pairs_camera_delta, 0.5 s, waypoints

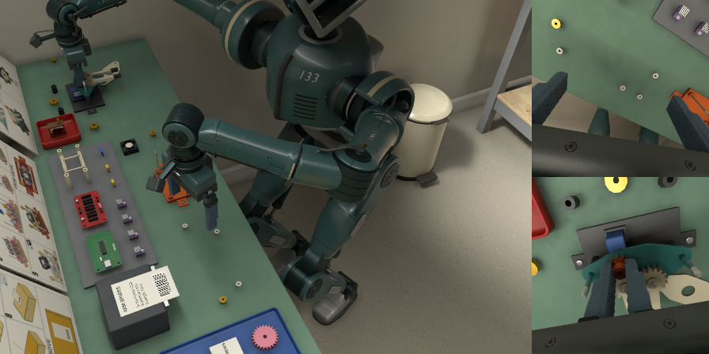R -513 -270 1565, -2 70 72, -43 -66 62, 13. L -144 57 1120, -2 69 72, -66 -55 51, 110. Base. Camera 1839, 2 -69 -72

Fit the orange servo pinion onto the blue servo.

R: position x=+0 y=+1 z=+1 grip=+15
